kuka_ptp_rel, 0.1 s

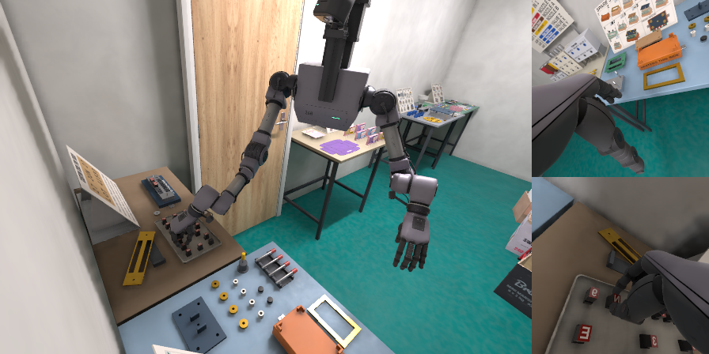R joints 34 2 43 -28 -51 55, 645 -361 36, 0 0 -100, 73 -68 0, 4, tips 15 33 124, 22 59 125, 5 44 74, -11 40 65, -27 38 59. L joints 3 30 117 25 -80 13, 487 386 198, 0 0 -100, -100 0 0, 96, tips 15 12 123, 26 -105 124, 5 -106 125, -16 -106 122, -40 -102 103. Torso joints 594. Base. Camera 1214 162 795, -81 -29 -51, -38 92 8

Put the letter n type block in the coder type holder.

R: PTP_REL {A1 -0.83, A2 0.23, A3 4.25, A4 1.34, A5 -3.01, A6 -2.02}
R: GRIP(0.5)
R: SET_little({little_x 0.0, little_y 0.0, little_z -1.4})
